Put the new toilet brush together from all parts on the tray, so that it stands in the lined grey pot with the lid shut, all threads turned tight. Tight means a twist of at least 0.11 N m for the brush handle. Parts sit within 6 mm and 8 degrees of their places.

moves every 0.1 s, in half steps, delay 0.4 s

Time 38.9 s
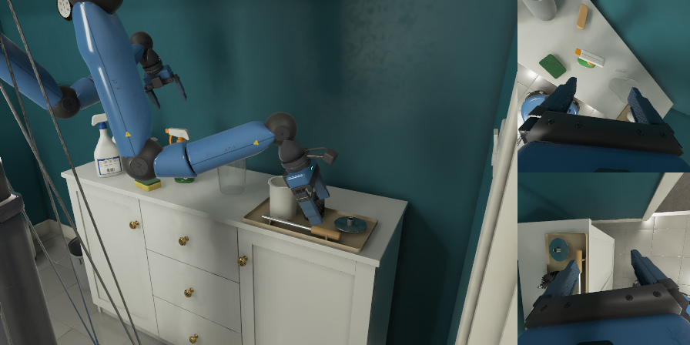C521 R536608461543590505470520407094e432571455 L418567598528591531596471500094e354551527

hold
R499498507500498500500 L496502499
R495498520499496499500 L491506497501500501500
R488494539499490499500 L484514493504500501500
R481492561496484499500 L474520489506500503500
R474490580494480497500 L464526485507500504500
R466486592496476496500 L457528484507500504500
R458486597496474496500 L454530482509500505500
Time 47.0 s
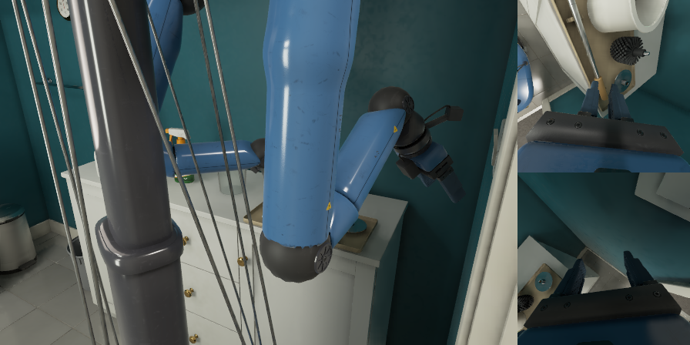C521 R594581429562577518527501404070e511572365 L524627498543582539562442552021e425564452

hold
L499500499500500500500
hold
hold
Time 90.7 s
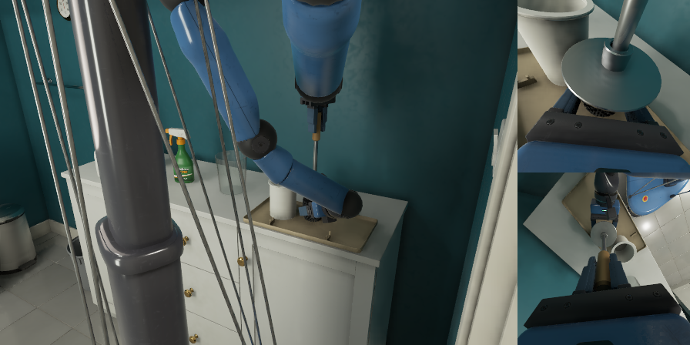C521 R541577528500600500411500454023e529527449 L540643531470548582594500534071e497565470

R500498500499608501500
R499498499500608500500
R499498499500608500500
R500498500499610501500
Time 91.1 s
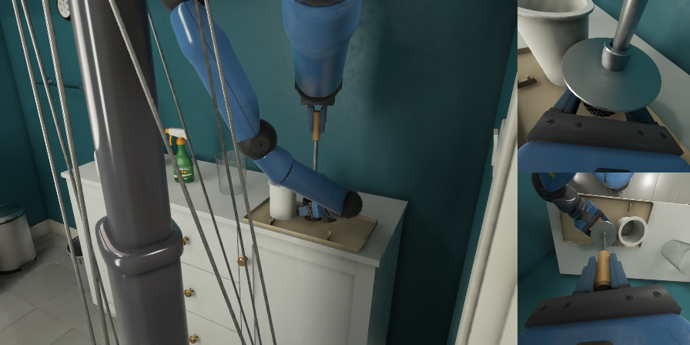C521 R541577528500600500410500544023e529527449 L540643531470548582594500534071e497565470

R500498500499610501500
R499498499500610500500
R499498499500608500500
R500498500501608501500
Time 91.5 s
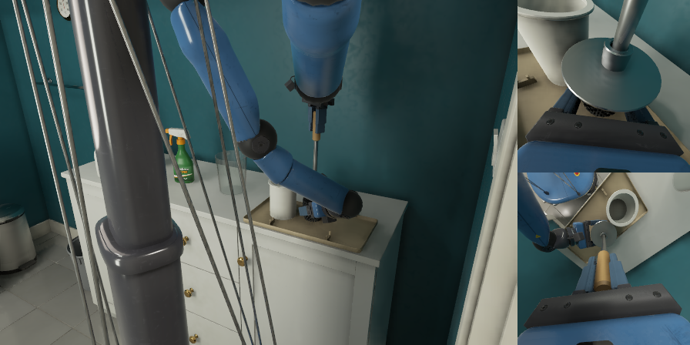C521 R541577528500600500472500596023e529527450 L540643531470548582594500534071e497565470

R500498500501604501500
R500498500500584500500
R500498500500558500510
R500498500500530500508
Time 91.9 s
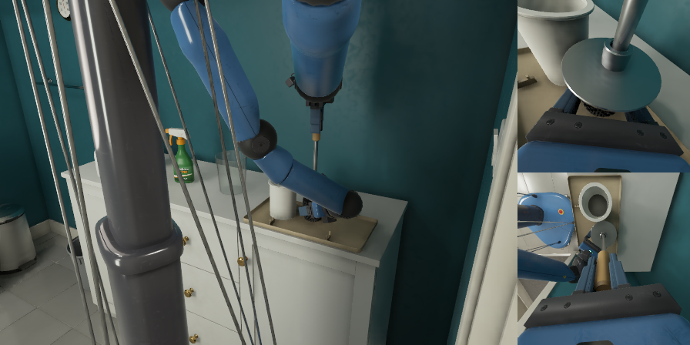C521 R541577528500600500544500590023e529527449 L540643531470548582594500534071e497565470

hold
hold
hold
hold
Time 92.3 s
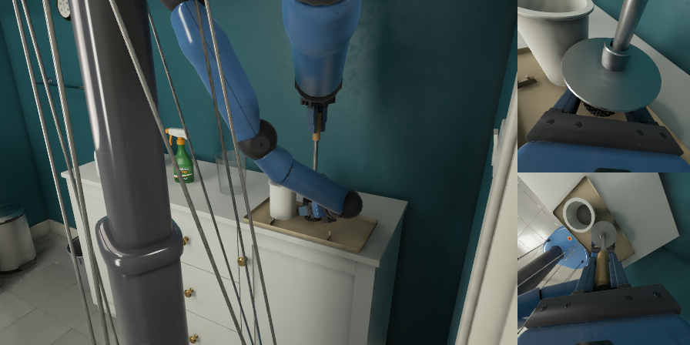C521 R541577528500600500585500553023e529527450 L540643531470548582594500534071e497565470

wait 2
R499500499500480500500
R499500499500456500500
R500500500500426500500
R500500500500402500500
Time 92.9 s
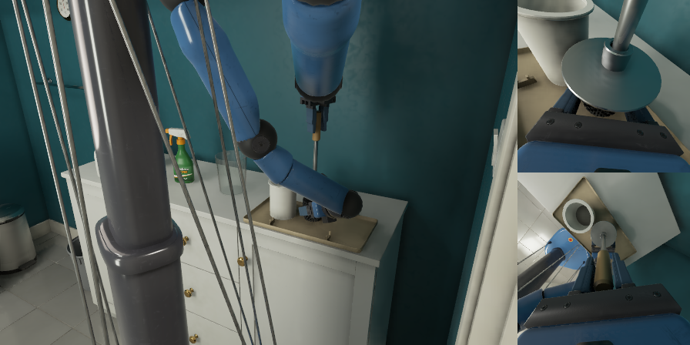C521 R541576528500600500585500552031e529527450 L540643531470548582594500535071e497565470

R500498500500394500500
R500500500500392500500
R500500500500392500500
R500500500500390500500
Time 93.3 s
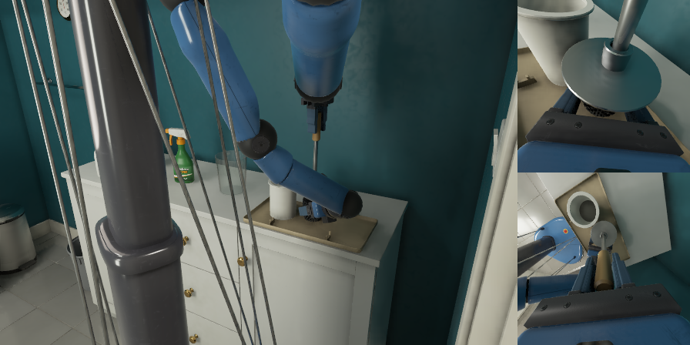C521 R541577528500600500564500577031e529527449 L540643531470548582594500535071e497565470

R500500500500390500500
R500500500500392500500
R500500500500392500500
R500498500500392500500
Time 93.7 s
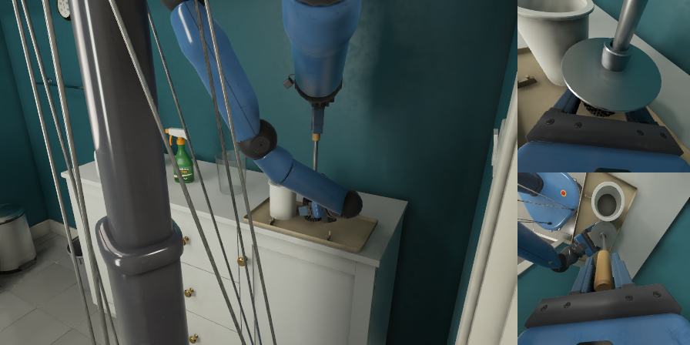C521 R541577528500600500477500597031e529527449 L540643531470548582594500535071e497565470

R500498500500390500500
R499500499500392500500
R499500499500392500500
R500500500500390500500
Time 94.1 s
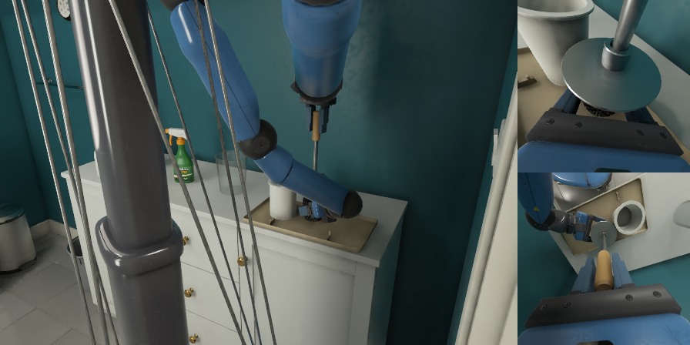C521 R541577528500600500412500548031e529527449 L540643531470548582594500535071e497565470

R500498500500390500500
R500498500501392499500
R500500500501392499500
R500500500500390500500
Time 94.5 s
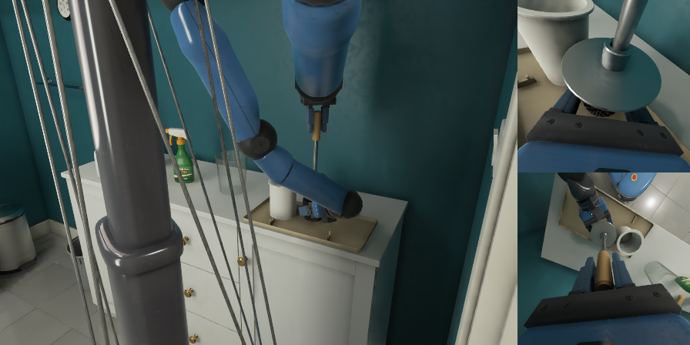C521 R541577528499600500403499477031e529527449 L540643531470548582594500535071e497565470

R500500500500392500500
R500500500500392500500
R500500500500392500500
R500498500501392499500
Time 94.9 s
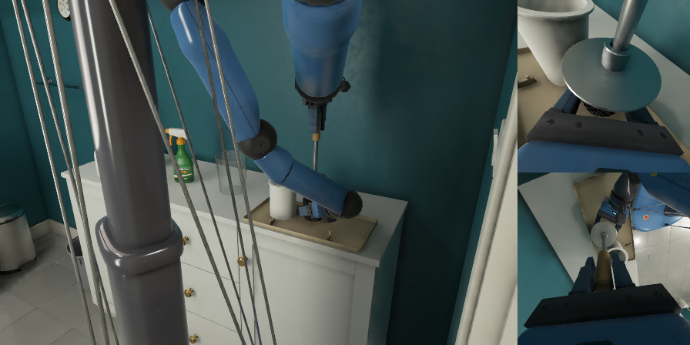C521 R541577528500600500462500408031e529527450 L540643531470548582594500535071e497565470

R500498500501390499500
R499500499500394500482
R500500500500416500500
R500500500500446500500
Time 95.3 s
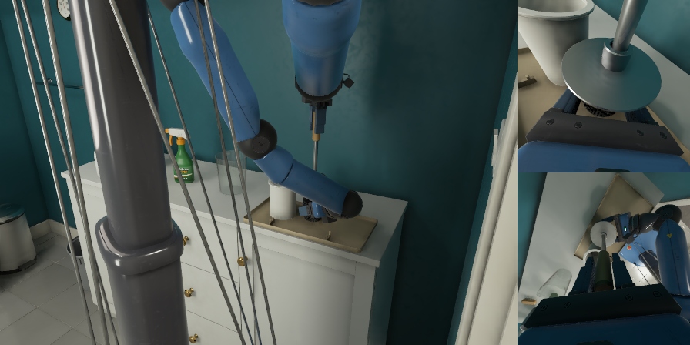C521 R541577528499600500533500406031e529526450 L540643531470548582594500535071e497565470

R500500500500492500500
R500500500500536500500
R500500500500572500500
R500500500500598500500
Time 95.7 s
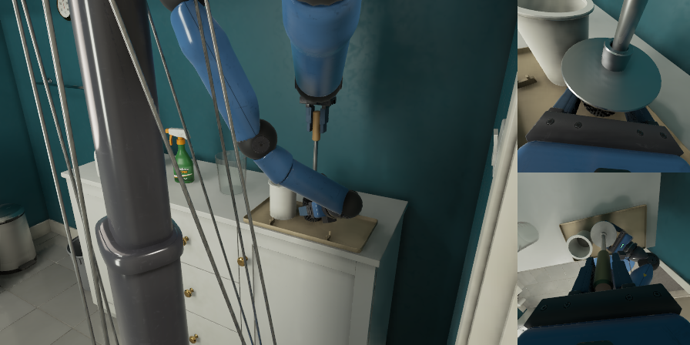C521 R541577528500600500589500454031e529527449 L540643531470548582594500535071e497565470

R500500500500608500500
R500500500500608500500
R500498500500608500500
R500498500500608500500
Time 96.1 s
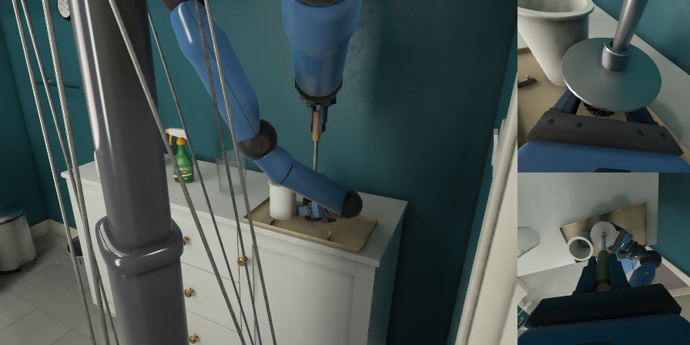C521 R541577528500600500578500437023e529527450 L540643531470548582594500534071e497565470

R500498500500608500500
R500498500500610500500
R500498500500610500500
R500498500500608500500
